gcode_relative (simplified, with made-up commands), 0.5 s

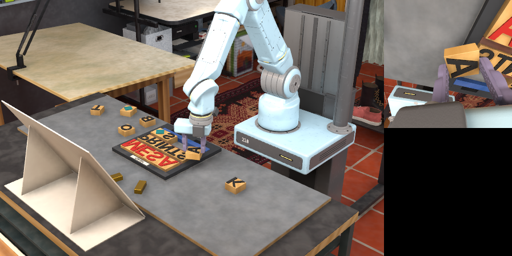R 514 51 85, 0 0 -100, 53 -85 0, 43. Base. Camera 1498 1022 855, -62 -64 -45, -71 70 -1

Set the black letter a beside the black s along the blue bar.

G91 G1 X-49.4 Y-115.7 Z-1.1 A0.2 B0.3 C43.8 S33.3
